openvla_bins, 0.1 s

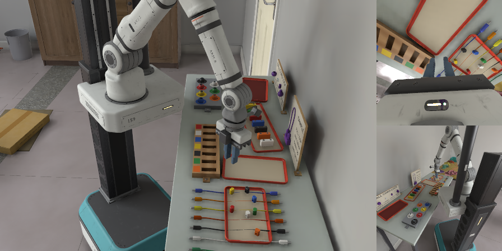R 138 102 1201, -1 83 56, 61 45 -65, 21. Base. Camera 846, 0 -83 -56

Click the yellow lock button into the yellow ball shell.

129 139 116 129 124 125 49 128 128 128
